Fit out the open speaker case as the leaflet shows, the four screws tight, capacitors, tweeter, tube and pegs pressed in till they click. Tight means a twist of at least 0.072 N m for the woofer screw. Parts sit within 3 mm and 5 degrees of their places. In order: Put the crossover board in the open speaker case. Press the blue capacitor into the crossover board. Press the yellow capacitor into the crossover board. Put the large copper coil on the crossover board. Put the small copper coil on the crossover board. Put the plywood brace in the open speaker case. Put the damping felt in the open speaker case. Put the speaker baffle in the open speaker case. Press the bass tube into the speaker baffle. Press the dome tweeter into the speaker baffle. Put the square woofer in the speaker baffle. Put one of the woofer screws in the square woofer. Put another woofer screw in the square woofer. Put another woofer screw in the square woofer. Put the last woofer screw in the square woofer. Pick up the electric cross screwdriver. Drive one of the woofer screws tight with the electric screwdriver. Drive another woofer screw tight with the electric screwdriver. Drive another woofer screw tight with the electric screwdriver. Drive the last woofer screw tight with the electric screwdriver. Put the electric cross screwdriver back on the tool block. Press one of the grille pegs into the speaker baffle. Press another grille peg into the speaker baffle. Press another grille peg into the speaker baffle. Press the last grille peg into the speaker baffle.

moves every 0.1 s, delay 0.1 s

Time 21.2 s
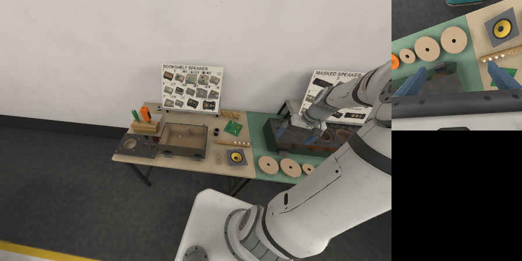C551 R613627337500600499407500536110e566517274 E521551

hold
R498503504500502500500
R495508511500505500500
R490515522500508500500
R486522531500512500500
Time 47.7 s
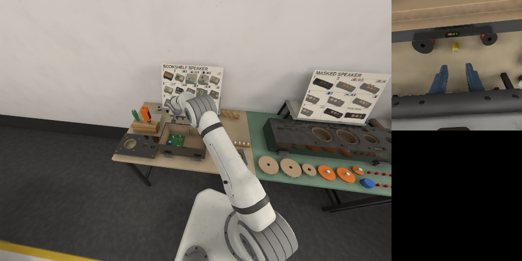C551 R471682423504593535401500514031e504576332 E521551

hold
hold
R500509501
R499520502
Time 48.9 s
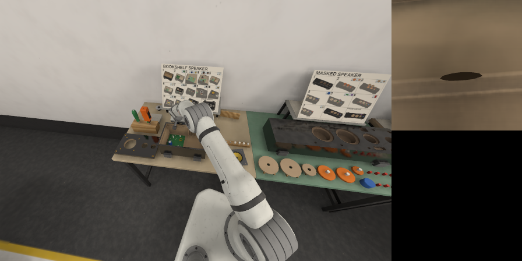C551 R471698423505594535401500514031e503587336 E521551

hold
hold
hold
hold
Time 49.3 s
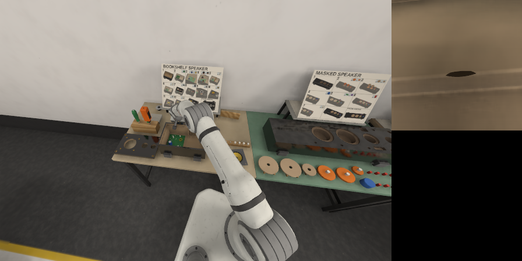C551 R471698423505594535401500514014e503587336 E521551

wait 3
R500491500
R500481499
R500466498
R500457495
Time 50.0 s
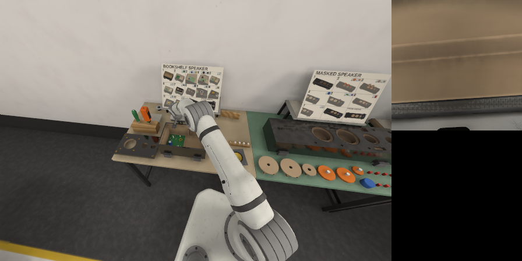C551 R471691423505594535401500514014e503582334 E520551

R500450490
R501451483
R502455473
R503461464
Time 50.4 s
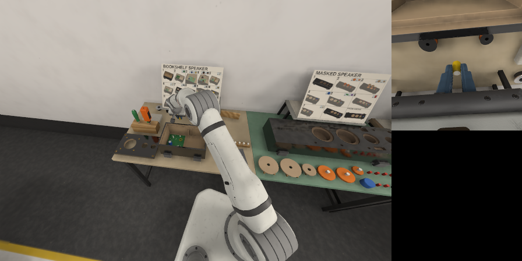C551 R471672416505594535401500514014e505565327 E521551

R503470456
R503480451
R503492448
R503502448
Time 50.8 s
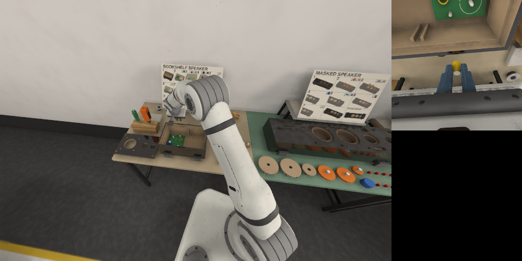C551 R472663398505593535401500514014e507548316 E521551

R503518454
R502532463
R501543476
R500544486
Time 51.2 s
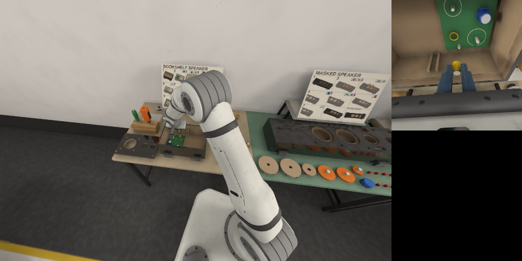C551 R473673382505594535401500514014e504547312 E521551

R501538494
R500527498
R500514500
hold
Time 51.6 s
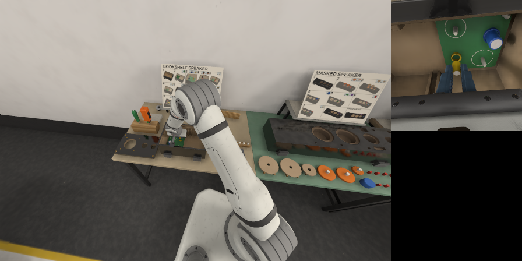C551 R473685381505594535401500514014e501554316 E521551

hold
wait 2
R500505500
R501510501
R501513501
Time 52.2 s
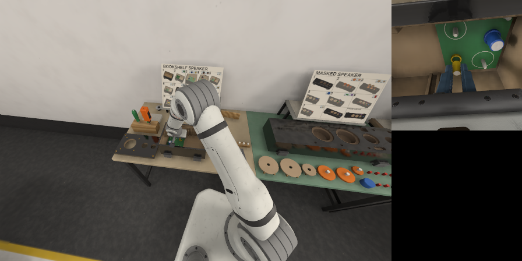C551 R473687381505594535401500514014e500555317 E520551

R500512501
R500510500
R500510500
R500511499
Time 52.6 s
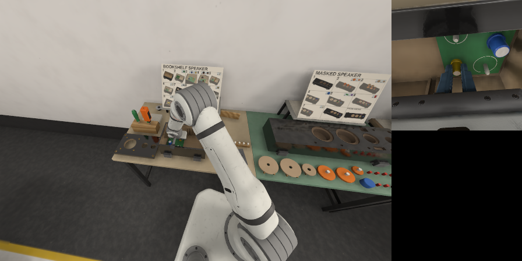C551 R473690382505593536401500514014e499557319 E521551

R500509500
R500504500
R500498500
R500497499
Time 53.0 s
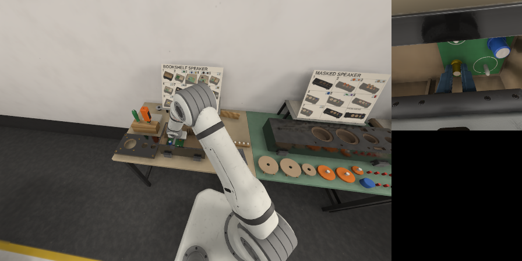C551 R474690381505593535401500514014e500557318 E520551

hold
hold
hold
R500500500
R500502500500500500512
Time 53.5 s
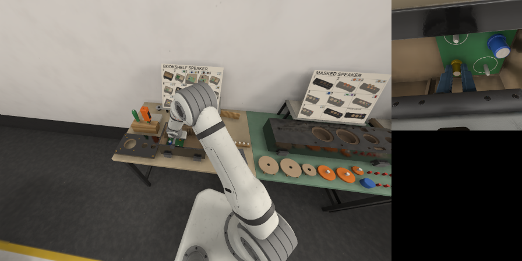C551 R474690381505594535401500514014e500556318 E521551

hold
hold
hold
hold
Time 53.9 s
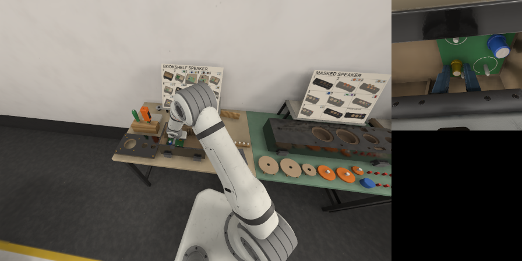C551 R474690381505594535401500514026e500557318 E521551

hold
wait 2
R501490499
R501479500500500500534
R502465503498500501500
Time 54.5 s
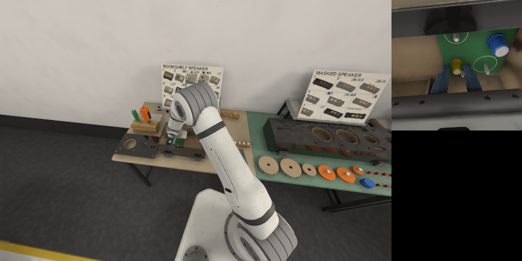C551 R474686381505594535401500514026e501554317 E521551

R503457507495500501500
R508455519493500501500
R512462530492500501500
R516475542492500501500
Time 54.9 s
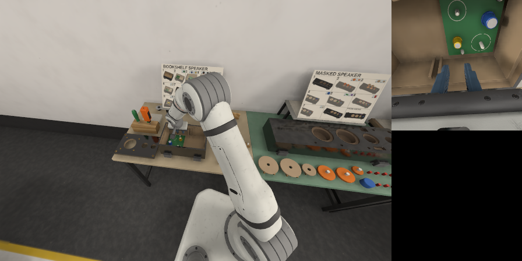C551 R477670388504596527401500514027e508547316 E521551

R518488548493500501500
R520499550494500501500
R520508549494500501500
R516520541493500501500
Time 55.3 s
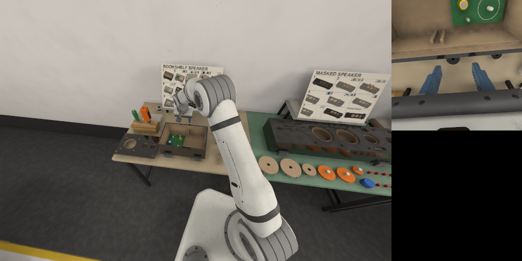C551 R485669410502599516401500514060e514557326 E521551

R512530531493500500500
R507532517495500500500
R503526507
R500514500
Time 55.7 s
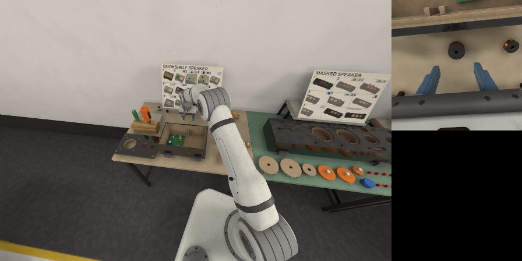C551 R487679416502600510401500514060e515572335 E521551

R499505499500500500500
hold
hold
hold
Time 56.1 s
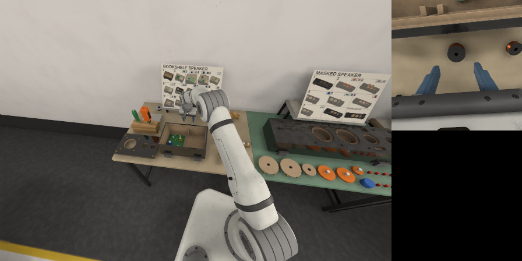C551 R487681416502600510401500514060e515573336 E521551

R500506500
R500514500
R500524500
R500527500
R500528500
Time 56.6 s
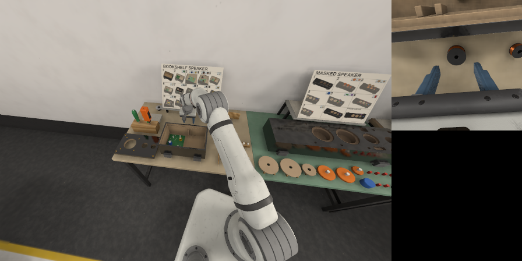C551 R487687416502600510401500514060e514578338 E521551

R500526500
R500521500
R500514500
R500507500
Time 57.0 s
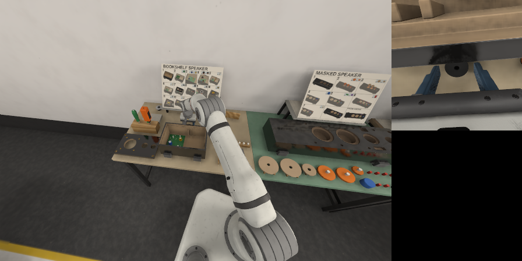C551 R487697416502600510401500514060e513584339 E521551

hold
hold
R500499500500500500460
R500500500500500500460
R500500500500500500460
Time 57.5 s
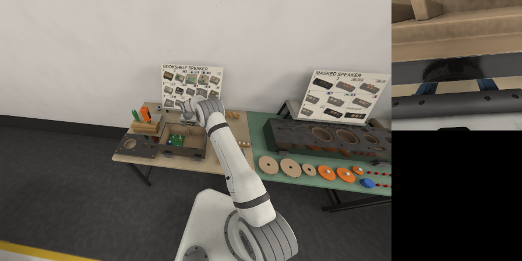C551 R487698416502600510401500514059e513585340 E521551

R500500500500500500460
R500499500500500500460
R500499500500500500490
R500499500500500500490
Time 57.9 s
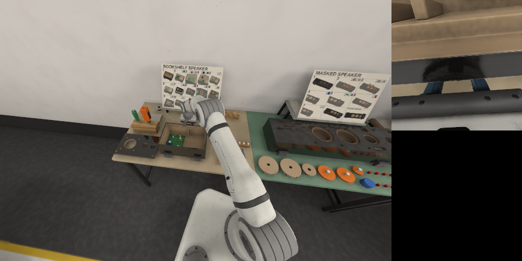C551 R487698416502600510401500514042e513585340 E521551

R500499500500500500490
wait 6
R500499499
hold
hold
R500499500
hold
hold
R500489500
R500477500
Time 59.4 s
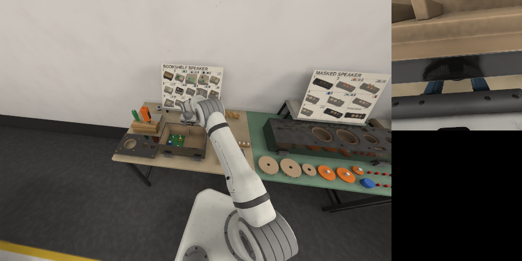C551 R487698416502600510401500514042e513584339 E521551

R498462499
R494456497500499500500
R483454496500492500500
R473459494500485500500
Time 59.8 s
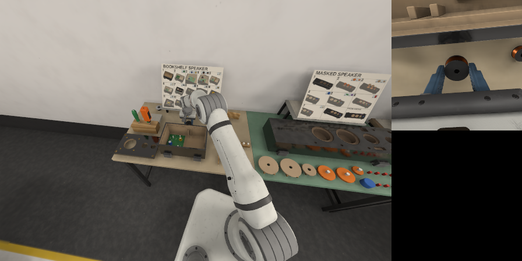C551 R486683415501599510401500513042e513573335 E521551

R464464492500482500500
R460467489500481500500
R462468484500480500500
R467469479500480500500
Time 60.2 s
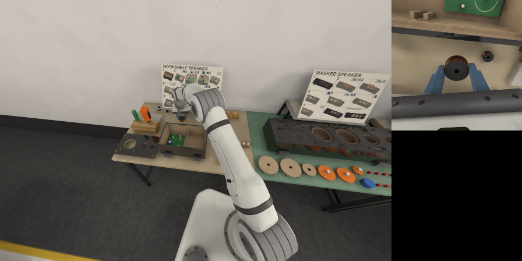C551 R471669412499599510401500487042e508567330 E520551

R476470472500480500500
R482471468500480500500
R489475466500480500500
R494481468499481500500
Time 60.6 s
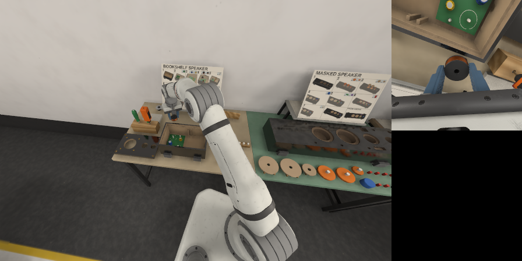C551 R462657401496599510408500460042e506556321 E521551

R497493472499483500500
R498505476499486500500
R499524479500491500500
R499539483
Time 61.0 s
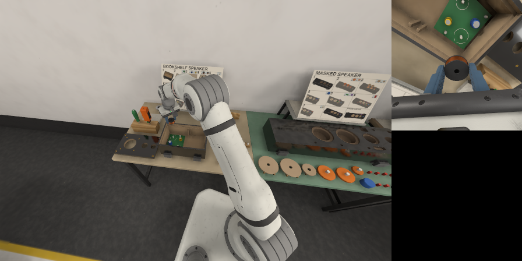C551 R461656390494599508419500441042e506550317 E521551

R499551489
R499552495
R500544499
R500531500
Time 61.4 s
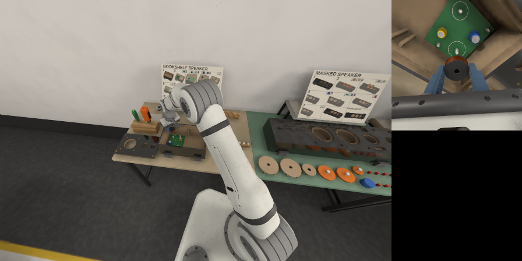C551 R460676386494599508420500440042e502558321 E521551

R500515500
hold
R500499500
hold
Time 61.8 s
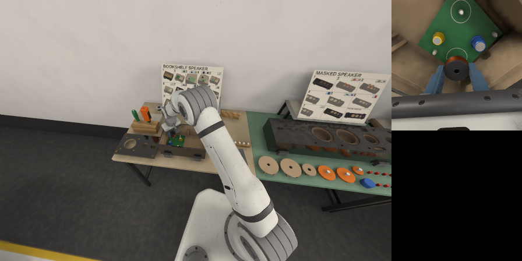C551 R460682386494599508420500440042e501561322 E520551

hold
R500504500
R499509500
R499512500
R500511500
